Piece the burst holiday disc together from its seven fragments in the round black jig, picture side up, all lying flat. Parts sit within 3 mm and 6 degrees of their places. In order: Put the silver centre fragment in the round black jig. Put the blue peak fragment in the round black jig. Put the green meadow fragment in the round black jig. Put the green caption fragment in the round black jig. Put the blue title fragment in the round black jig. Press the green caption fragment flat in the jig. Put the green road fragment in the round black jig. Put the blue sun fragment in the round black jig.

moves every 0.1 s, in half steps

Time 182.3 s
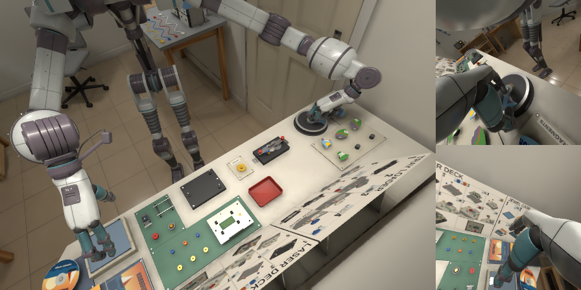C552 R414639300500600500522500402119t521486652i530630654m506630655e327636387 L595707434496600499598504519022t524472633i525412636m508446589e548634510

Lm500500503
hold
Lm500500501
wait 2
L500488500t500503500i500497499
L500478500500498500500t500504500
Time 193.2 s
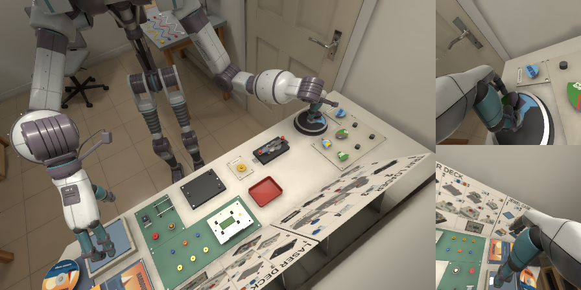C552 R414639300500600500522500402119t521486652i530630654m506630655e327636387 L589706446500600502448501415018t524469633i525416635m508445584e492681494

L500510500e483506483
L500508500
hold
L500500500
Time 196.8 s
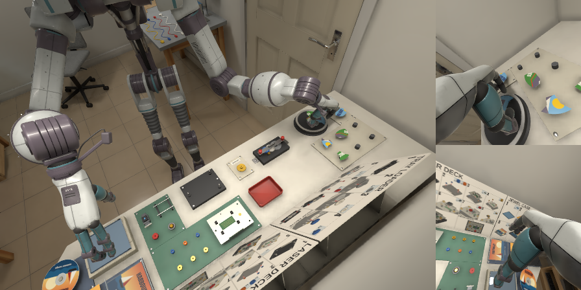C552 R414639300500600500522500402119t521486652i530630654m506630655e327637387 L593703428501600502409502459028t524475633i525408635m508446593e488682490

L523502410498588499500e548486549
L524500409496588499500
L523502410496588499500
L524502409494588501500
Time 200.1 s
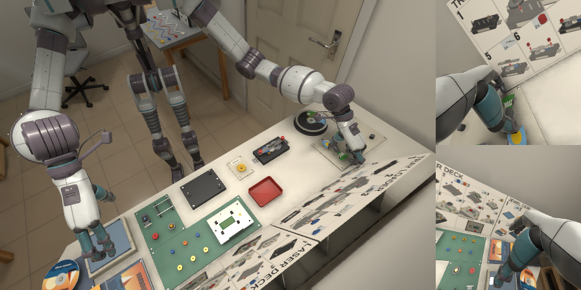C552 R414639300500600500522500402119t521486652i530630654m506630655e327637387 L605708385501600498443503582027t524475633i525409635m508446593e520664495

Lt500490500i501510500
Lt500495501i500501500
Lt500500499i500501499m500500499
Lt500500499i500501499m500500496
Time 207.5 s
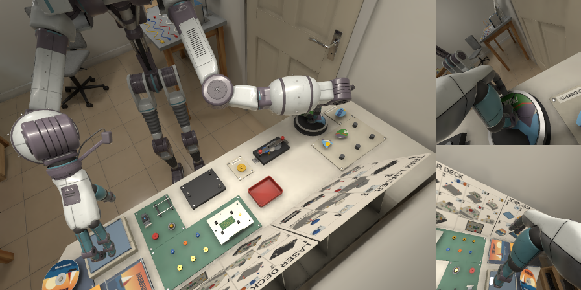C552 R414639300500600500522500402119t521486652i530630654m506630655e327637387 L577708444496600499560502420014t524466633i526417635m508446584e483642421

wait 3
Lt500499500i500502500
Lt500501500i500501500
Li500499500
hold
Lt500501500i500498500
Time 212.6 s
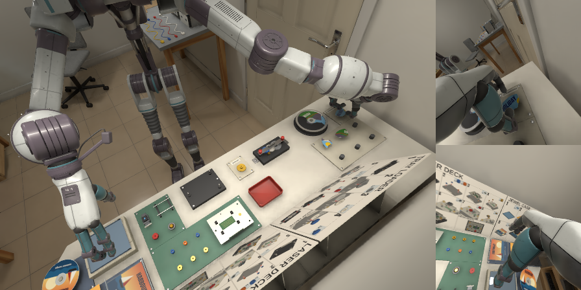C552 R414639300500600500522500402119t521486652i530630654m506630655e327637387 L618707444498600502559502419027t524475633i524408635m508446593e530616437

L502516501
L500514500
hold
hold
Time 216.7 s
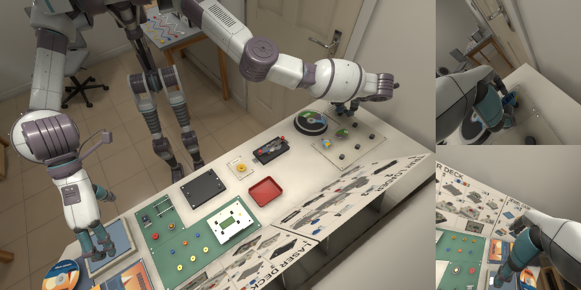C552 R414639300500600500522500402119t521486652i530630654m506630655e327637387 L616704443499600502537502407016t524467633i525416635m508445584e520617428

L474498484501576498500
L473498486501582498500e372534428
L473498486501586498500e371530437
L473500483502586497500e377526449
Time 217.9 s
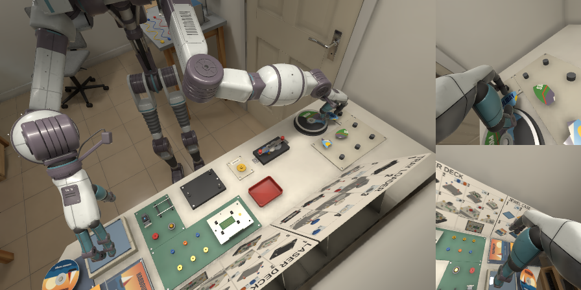C552 R414639300500600500522500402119t521486652i530630654m506630655e327637387 L603704436502600501411502455016t524467633i525416635m508445584e474610400

L484500491500554500500
L483502490500560500500
L482500484500564497500e469578522
L480498483498568499500e490548517
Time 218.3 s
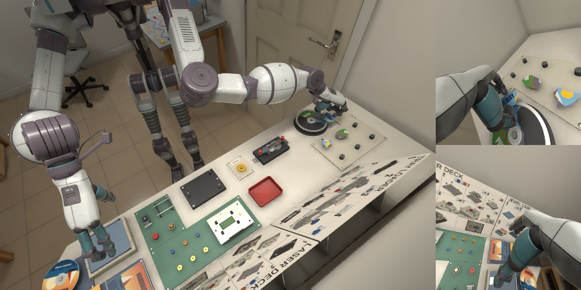C552 R414639300500600500522500402119t521486652i530630654m506630655e327637387 L599704434502600500400502498016t524467633i525416635m508445584e470618402

L479500485498572499500e516512509
L481498486500578500500e544484504
L480500483499582502500e547496514
L477500484499586502500e542528528
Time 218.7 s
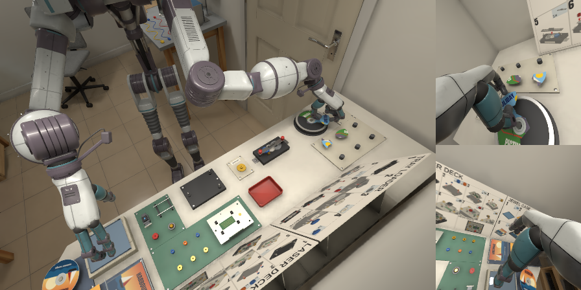C552 R414639300500600500522500402119t521486652i530630654m506630655e327637387 L595703430502600500413502549016t524467633i525416635m508445584e474618403

L474502484499586502500e536554538
L474502484499582502500e536556538
L477502484499576502500e538548537
L479508488499562504500e534538534
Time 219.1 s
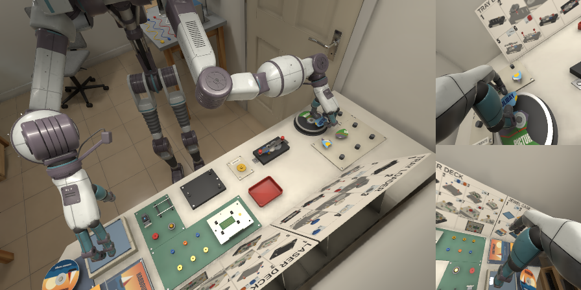C552 R414639300500600500522500402119t521486652i530630654m506630655e327637387 L591703428502600499446502584016t524467633i525416635m508445584e480628410

L484512491499548504500e528530530
L491510496499528504500
hold
L497502500499502502500
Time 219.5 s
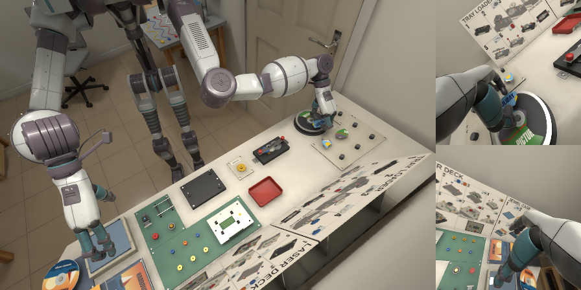C552 R414639300500600500522500402119t521486652i530630654m506630655e327637387 L589705427500600498466502594016t524467633i525416635m508445584e484632414

hold
hold
L499506502500498503500
L499510502500494503500
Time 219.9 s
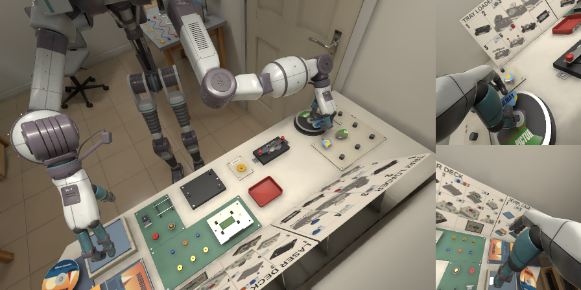C552 R414639300500600500522500402119t521486652i530630654m506630655e327637387 L589705427499600498465502594016t524467633i525416635m508445584e484633414

L499512502
L500510500
L500510500
L500510500
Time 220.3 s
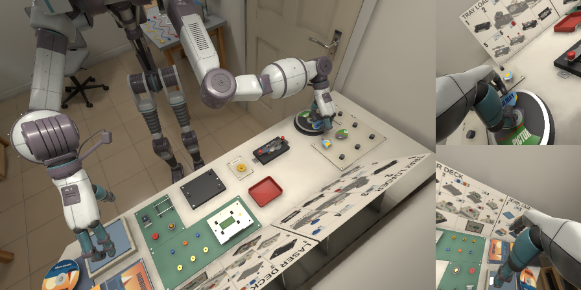C552 R414639300500600500522500402119t521486652i530630654m506630655e327637387 L589707427499600498464501593016t524467633i525416635m508445584e484633415

hold
hold
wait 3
Lt500499500i500502500
Lt499500500i500501500
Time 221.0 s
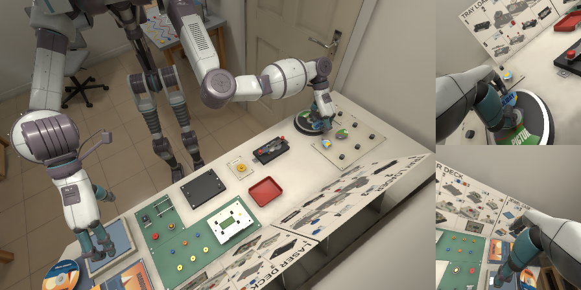C552 R414639300500600500522500402119t521486652i530630654m506630655e327637387 L589708427499600498464501593016t524467633i525416635m508445584e484634415

Lt500501500i500499500
hold
Lt501502500i500498500
Lt500503500i499497500m500500502
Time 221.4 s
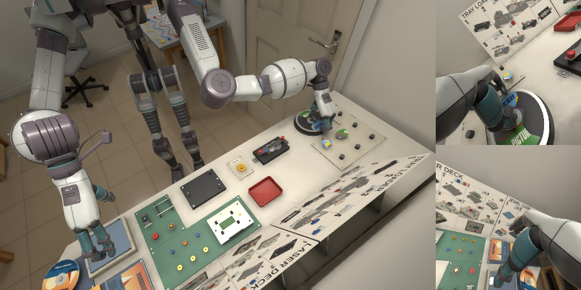C552 R414639300500600500522500402119t521486652i530630654m506630655e327637387 L589708427499600498464501593018t524469633i525415635m508445584e484634415

Lt500504500i499496500m500501505
Lm500501506
Lm500500506
hold
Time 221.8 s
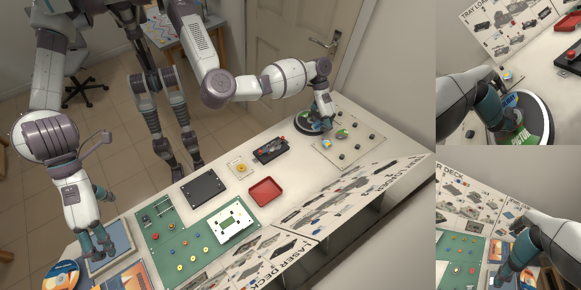C552 R414639300500600500522500402119t521486652i530630654m506630655e327637387 L589708427499600498464501593023t524472633i525411635m508446590e484634415

hold
hold
L500488500t500503501i500497500
L498478503m500500501
L491474516502500501500t500503500
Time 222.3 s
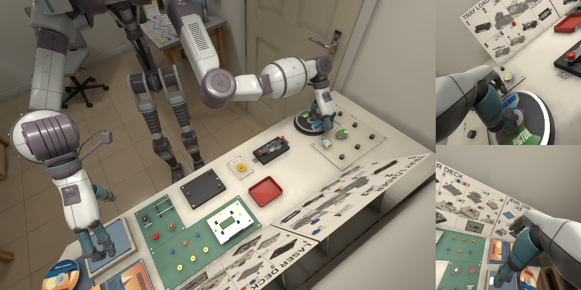C552 R414639300500600500522500402119t521486652i530630654m506630655e327637387 L589707427499600498464501593025t524474633i525410635m508445592e484633414

L482484536505500503500e497498498
L471492561508500503500e495508504
L465498576510500503500e491518509
L461502585510500503500e491526513
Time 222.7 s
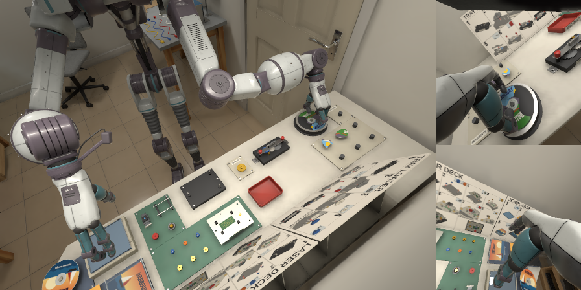C552 R414639300500600500522500402119t521486652i530630654m506630655e327637387 L585704436498600502464498593028t524476633i525408636m508445593e482634415

L461502582510500503500e492526514
L466504572509500504500e495524514
L475506551508500503500e498518513
L487506528e501510508
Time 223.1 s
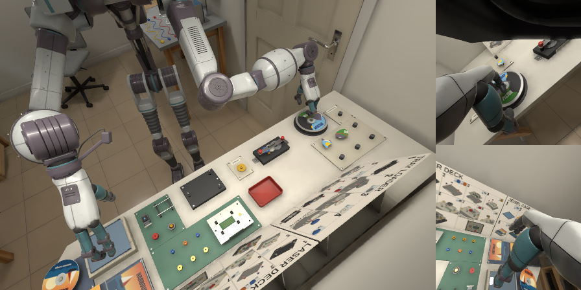C552 R414639300500600500522500402119t521486652i530630654m506630655e327637387 L577704452497600509464491593028t524476633i525408636m508445593e481639417

hold
L500500503
L500500500
hold
L501502498
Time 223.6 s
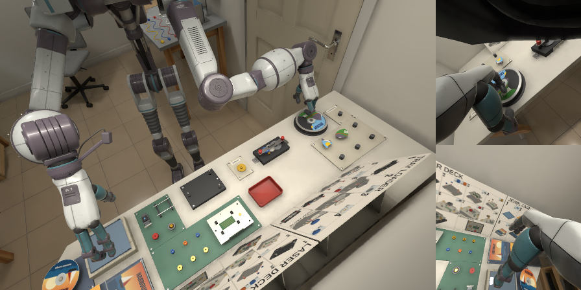C552 R414639300500600500522500402119t521486652i530630654m506630655e327637387 L576704454496599509464490593028t524476633i525408636m508445593e481640418

L505502496
L506506495
L507508493
L506512495
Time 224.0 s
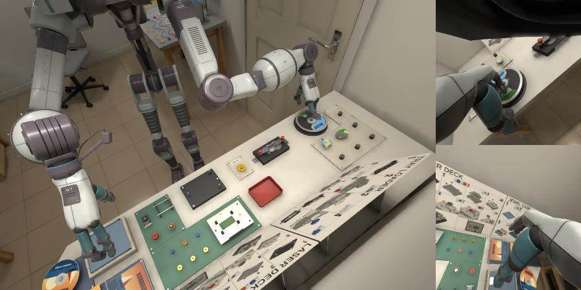C552 R414639300500600500522500402119t521486652i530630654m506630655e327637387 L578706453496599510464490593028t524476633i525408636m508445593e481640418

L504510498
L500508500
L500506500
hold
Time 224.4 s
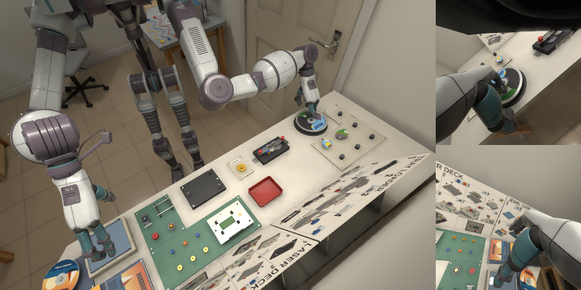C552 R414639300500600500522500402119t521486652i530630654m506630655e327637387 L578707453496599510464490593028t524476633i525408636m508445593e481641418

hold
L500502500
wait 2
Li499499500
hold
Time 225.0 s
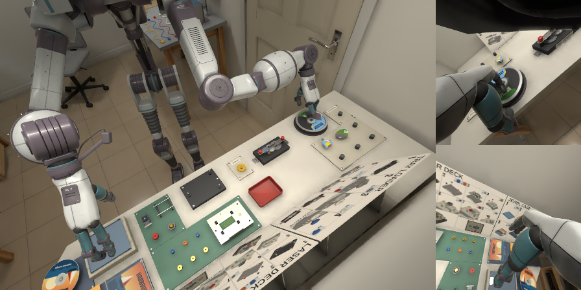C552 R414639300500600500522500402119t521486652i530630654m506630655e327637387 L578707453496599509464490593028t524476633i525408635m508445593e481641419

L497502500
hold
hold
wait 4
L500490500
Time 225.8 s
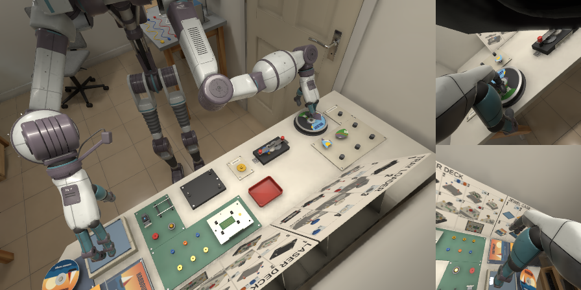C552 R414639300500600500522500402119t521486652i530630654m506630655e327637387 L578708453496599509464490593028t524476633i524408635m508445593e481641419

L503480495
L517478480
L534484463497498500500e519476491
L555492441494496498500e527470490
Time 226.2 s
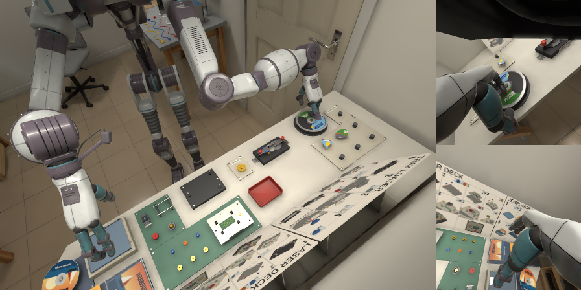C552 R414639300500600500522500402119t521486652i530630654m506630655e327637387 L581704449496600509463490593029t524476633i524408635m508445593e482638417

L570496423492496497500e533468492
L584500407491496496500e535470496
L588498401491494496500e540468499
L587498403490494493500e540470502
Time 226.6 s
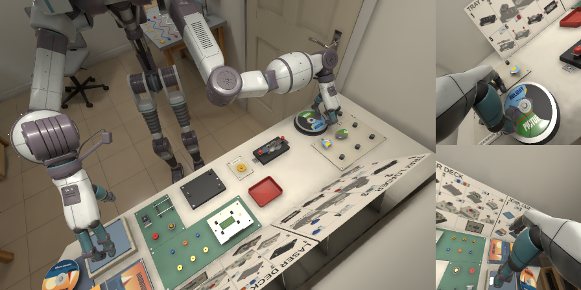C552 R414639300500600500522500402119t521486652i530630654m506630655e327637387 L596704431497600503460496592029t524476633i524408635m508445593e490632417

L579498411490494493500e538474505
L564504428492496494500e533484506
L547506445494496495500e524490507
L527508470i500501500
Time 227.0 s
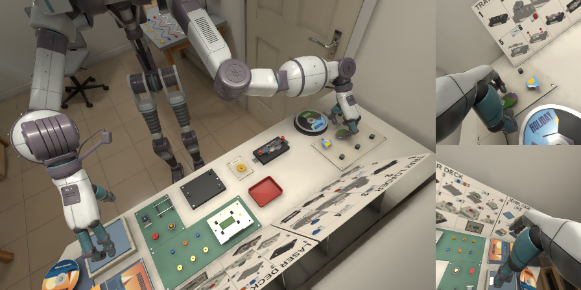C552 R414639300500600500522500402119t521486652i530630654m506630655e327637387 L608704417499600499458501591029t524476633i524408635m508445593e498628418

hold
hold
hold
L500500500
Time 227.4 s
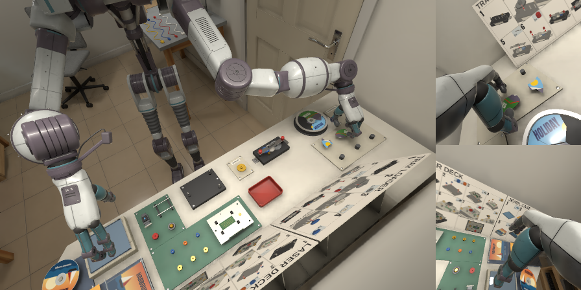C552 R414639300500600500522500402119t521486652i530630654m506630655e327637387 L611705414501600498457502590028t524476633i525409635m508445593e498628418

L503504500
L504510498
L504514498
L501516498
